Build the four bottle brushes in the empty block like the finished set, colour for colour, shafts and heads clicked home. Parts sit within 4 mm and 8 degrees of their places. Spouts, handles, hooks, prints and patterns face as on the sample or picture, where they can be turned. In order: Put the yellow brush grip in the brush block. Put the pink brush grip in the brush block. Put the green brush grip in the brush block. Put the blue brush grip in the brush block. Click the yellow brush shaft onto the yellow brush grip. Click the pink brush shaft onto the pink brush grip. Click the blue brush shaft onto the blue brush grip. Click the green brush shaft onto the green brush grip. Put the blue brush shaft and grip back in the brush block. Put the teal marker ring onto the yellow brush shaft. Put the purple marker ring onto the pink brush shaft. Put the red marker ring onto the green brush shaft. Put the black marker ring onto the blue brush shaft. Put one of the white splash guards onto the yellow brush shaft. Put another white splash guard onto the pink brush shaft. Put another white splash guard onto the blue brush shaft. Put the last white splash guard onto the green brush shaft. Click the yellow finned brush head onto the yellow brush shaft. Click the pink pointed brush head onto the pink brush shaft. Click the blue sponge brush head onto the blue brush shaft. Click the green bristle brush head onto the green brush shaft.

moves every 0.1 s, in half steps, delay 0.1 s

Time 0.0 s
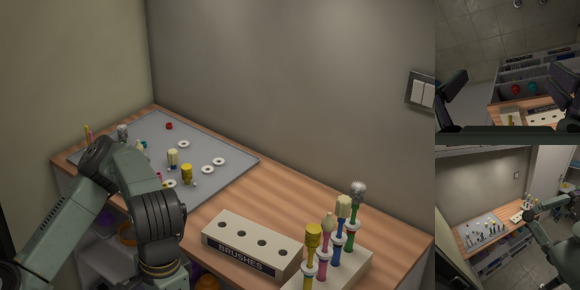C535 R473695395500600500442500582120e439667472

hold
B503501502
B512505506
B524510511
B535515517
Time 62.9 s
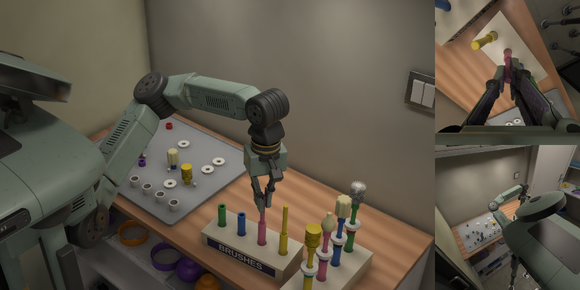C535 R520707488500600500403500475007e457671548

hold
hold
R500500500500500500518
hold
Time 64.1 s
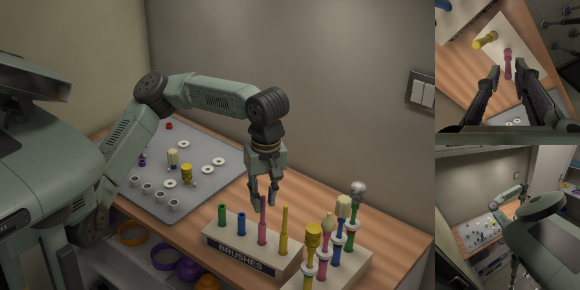C535 R520705489500600500403500475025e457670548

R491444533500498500500
R480450559500492500500
R469466581500488500500
R458484593500486500500
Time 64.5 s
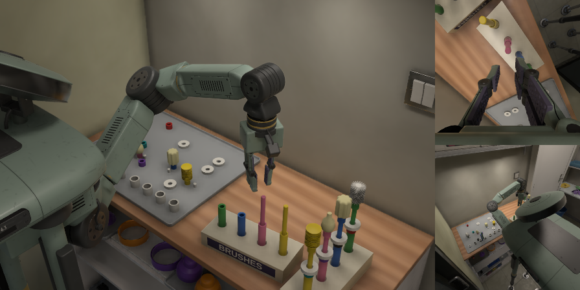C535 R517695498500600500404500472025e453667548

R450498594502484500500
R440508592502482502500
R433516586500480502500
R426520583500478500500
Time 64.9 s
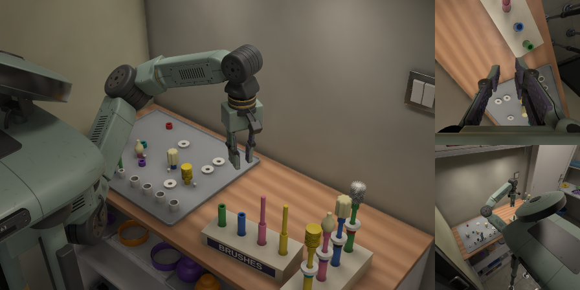C535 R507695517500600500408500461025e437670557

R421522573502476500500
R415522566502476502500e396520517
R412522561500476502500e382500500
R409520557500474502500e381502494
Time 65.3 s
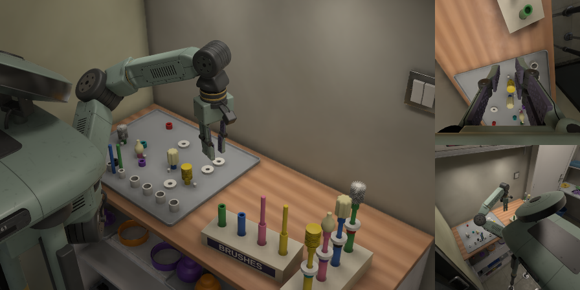C535 R490700532501600500416500446025e417676563

R407520554500474502500e384508488
R406522550500474502500e381502473
R402522547500474502500e383504465
R401520545502474500500e387514462
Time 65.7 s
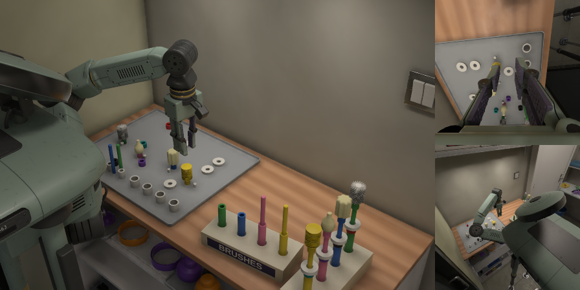C535 R468705545500600500429500429025e385677559

R401522545500474500500e388506448
R403522543500476502500e397508444
R399522542500476502500e403506435
R403522543500478500500e412508433
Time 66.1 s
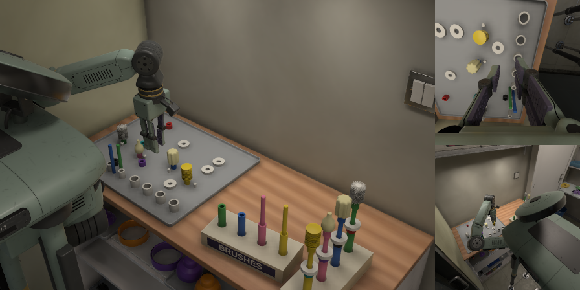C535 R450709553500600500441500419025e368679551

R400522547500480502500e418510432
R406520548500482502500e433502431
R405520552502484502500e442506435
R418518548502488500500e456506446
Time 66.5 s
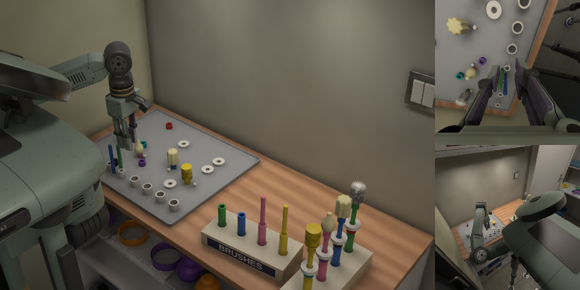C535 R430713563500600499454499411025e350681537

R431516545500490500500e469496453
R452512535e483490466
R469508522502496502500e491498484
R486504509e495502495
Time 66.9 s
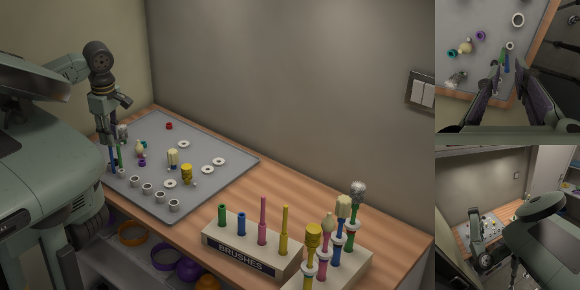C535 R417716571500600499459500409025e343681527

hold
hold
hold
hold
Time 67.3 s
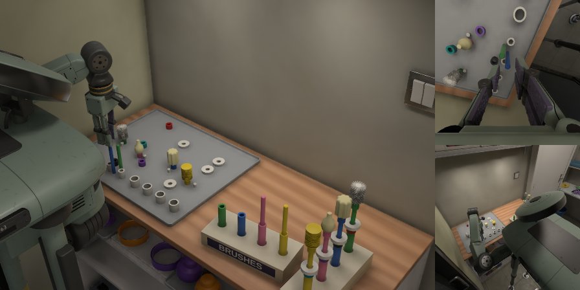C535 R416717572500600500460500409025e342681527

R500510500
R500522502
R500538502
R500546500
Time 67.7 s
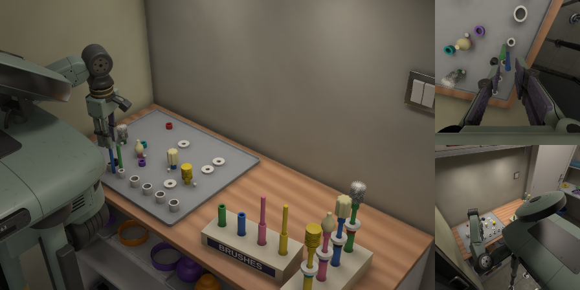C535 R416719572500600500460500409025e342682527

R500542498
R500528500
R500516500
hold
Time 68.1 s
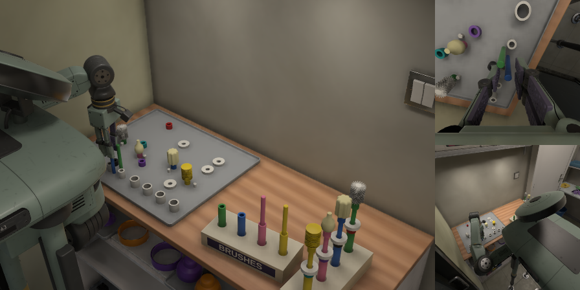C535 R416727572500600500460500409025e340686527

hold
hold
R500500500500500500475
hold
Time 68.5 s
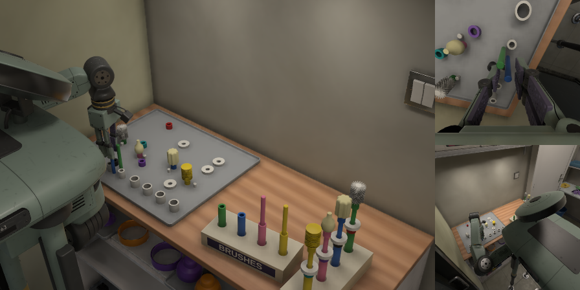C535 R416727572500600500460500409025e340686527

hold
hold
hold
hold
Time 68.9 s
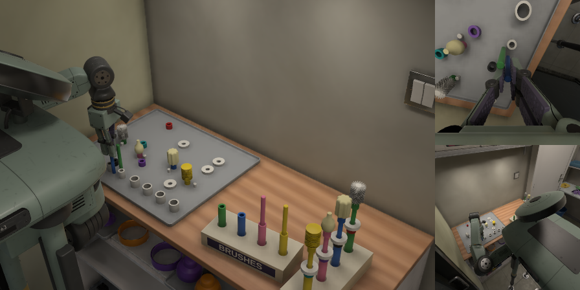C535 R416727572500600500460500409008e340686527

hold
hold
R500492500
R500480500
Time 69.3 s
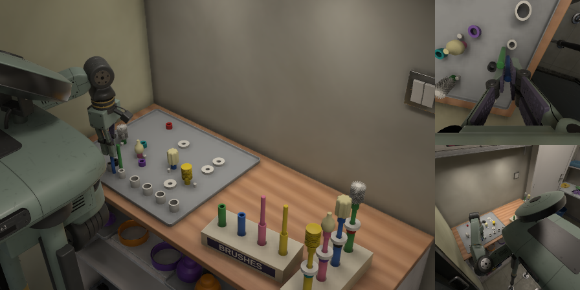C535 R416727572500600500460500409008e340686527

R500460500
R500440498
R509432488
R521434468
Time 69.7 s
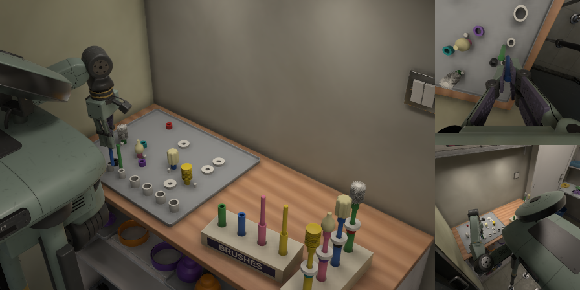C535 R416718572500600500460500409008e341683527

R536444446
R552456427e519474508
R564472419e523490527
R572482419e532494541
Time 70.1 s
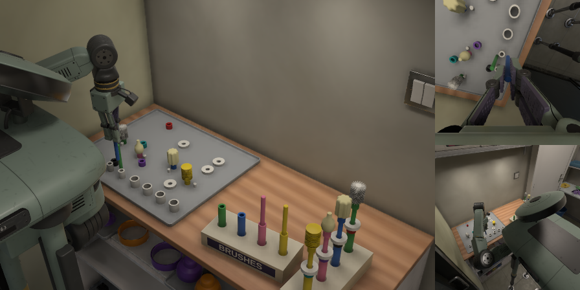C535 R424707560499600501460501409008e345676527

R578488420e545496556
R581490425e558498567
R584490430e572500576
R588490432e583492572
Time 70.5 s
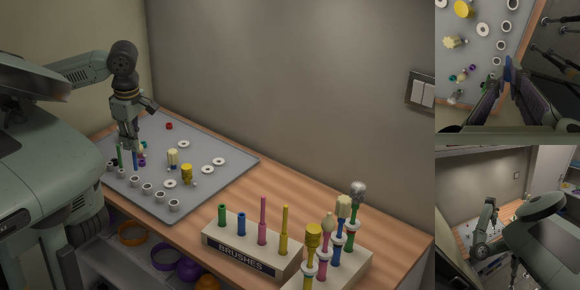C535 R440704543499600501460500409008e354674537

R592490433e593480562
R591492437e595468544
R595490438e607472545
R596490440e611472537
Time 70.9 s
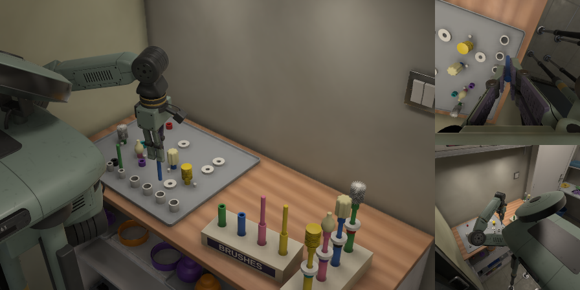C535 R461702528499600500460500409008e379668551

R598490443e619478535
R595490444e626488530
R596490442e641506531
R596492442e635506518
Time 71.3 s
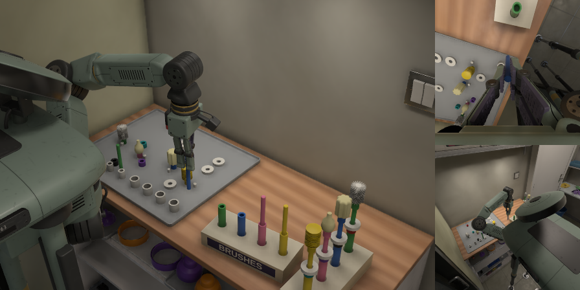C535 R478700517499600500460500409008e398665556

R596492442e632502503
R592492442e621498488
R588494443e614502483
R578498447e604510481
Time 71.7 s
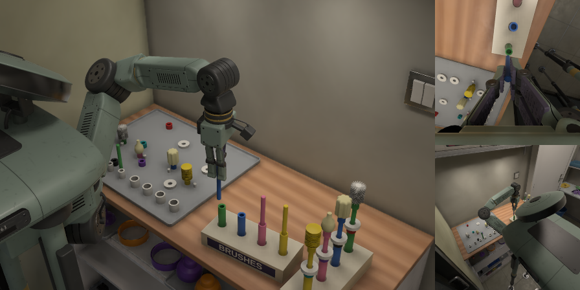C535 R497698505499600500460500409008e426665557

R560502459e575508483
R538508473e544502487
R519508486e518500493
R507506495
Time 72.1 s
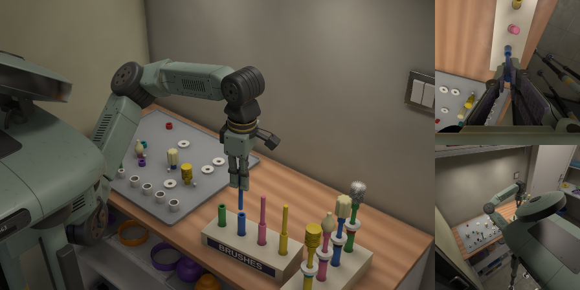C535 R508699496499600500459500409008e443666552

R502502500
hold
hold
R498508502
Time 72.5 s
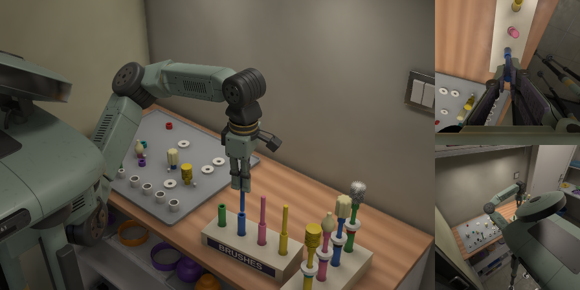C535 R508699496500600500460500409008e444666552

R497516504
R497522504
R498522502
R500524500
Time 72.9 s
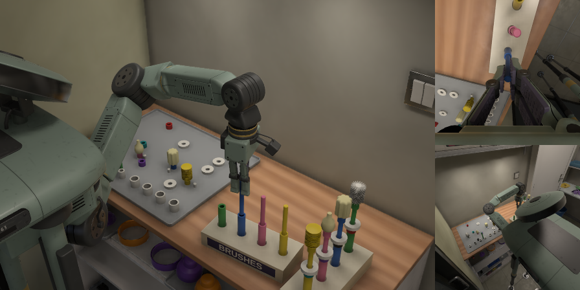C535 R508702497500600500460500409008e443667553

R500526500
R500526500
R500526500
R500526500
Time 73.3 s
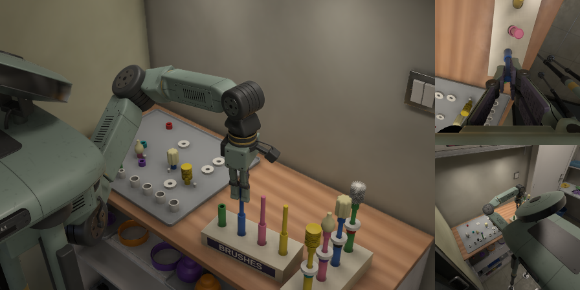C535 R508707497500600500460500409007e443669554

R500532500
R502534502
R502532502
R501518504
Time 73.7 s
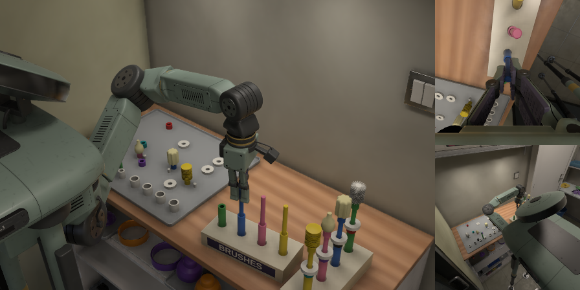C535 R508707496501600500459500409007e443670555

R502506502
R502496502
R500488500
R498486500
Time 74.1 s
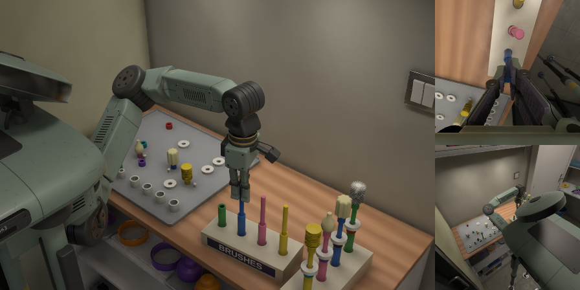C535 R508707497500600500460500408007e443669554

hold
hold
hold
R500508500
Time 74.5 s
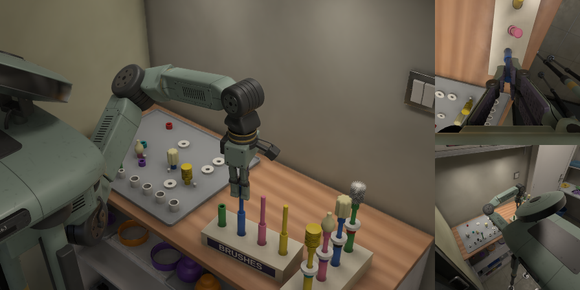C535 R508705497500600500460500409007e443669554

R500514500
R500512500
hold
hold
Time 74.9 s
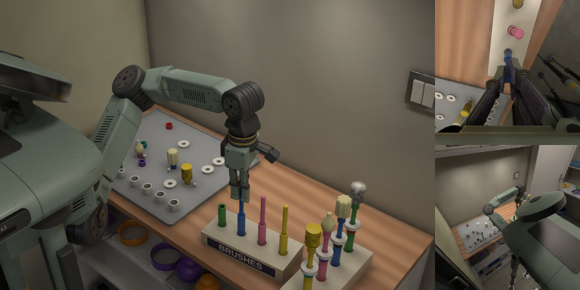C535 R508707497500600500460500409007e443669554

hold
R500502500500500500519
hold
hold
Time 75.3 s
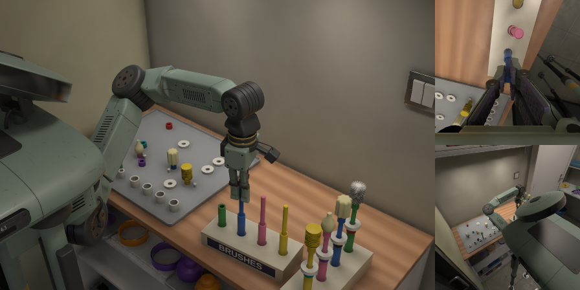C535 R508707497500600500460500409009e443669554

R500502500
hold
hold
R500500500
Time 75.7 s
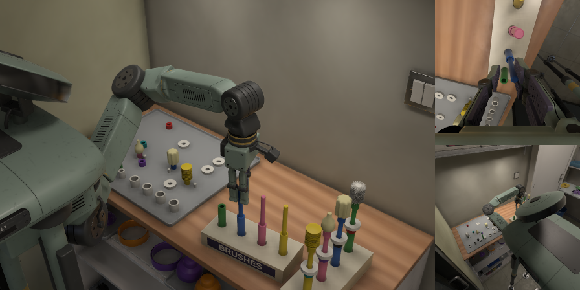C535 R508707497500600500460500409026e443669554

R500490500
R496474501
R485454503
R471446510
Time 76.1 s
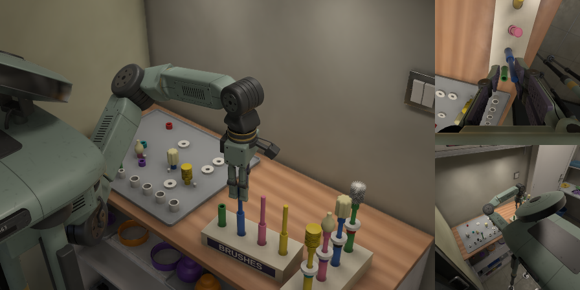C535 R507703497500600500460500409026e442668554

R444452523
R417466538
R404484547
R407500554
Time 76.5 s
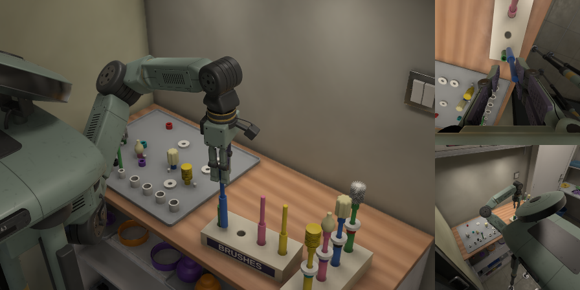C535 R495694502501600500459500409026e433667556

R410514561
R411520565e399540524
R414524568e372520504
R416526570e361512489
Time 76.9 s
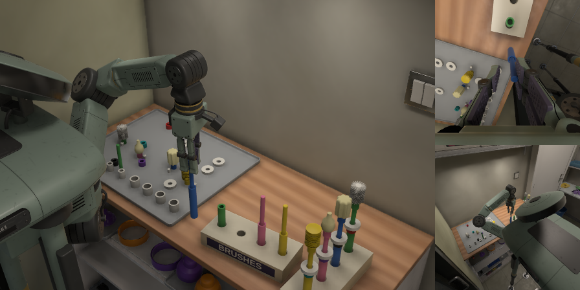C535 R477697515501600500459500409026e413674563

R417526575e360510475
R421526577e367510464
R424526578e376510456
R429526577e387504446
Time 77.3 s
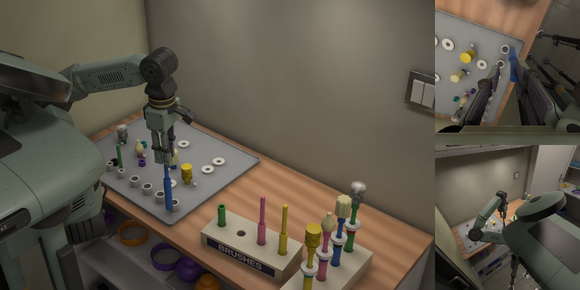C535 R460703531500600500460500409026e384677559

R428526579e400506442
R426526581e410506440
R426526583e421504439
R426526583e432508445
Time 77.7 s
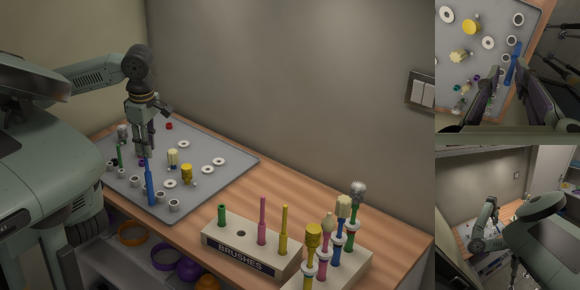C535 R445708548500600499460500409026e363679548

R426526581e444508447
R429524577e453508453
R433522568e462506459
R441520557e471494461
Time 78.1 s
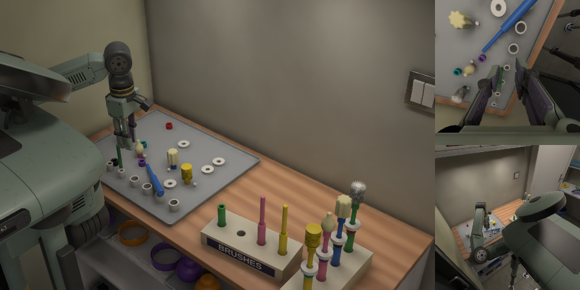C535 R430714564500600499460500409026e350681537

R454516544e480492469
R470510528
R487504514
hold
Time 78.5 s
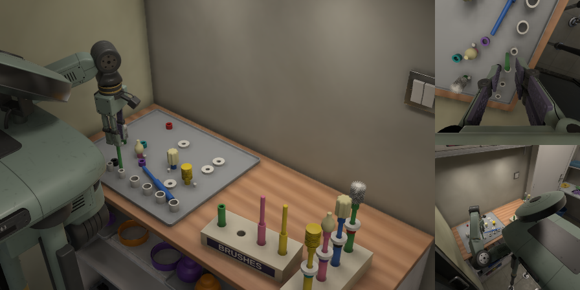C535 R422717572500600500460500409026e346681532

hold
hold
hold
R498510500
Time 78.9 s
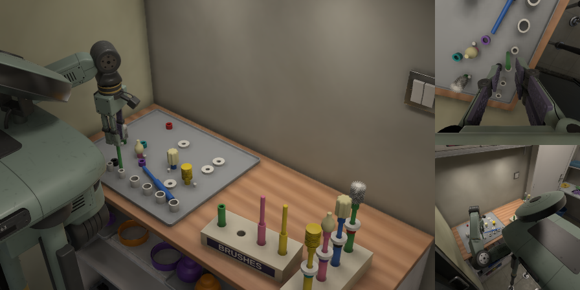C535 R422717572500600500460500409026e345681532

R498522500
R498536500
R500546500
R500542500
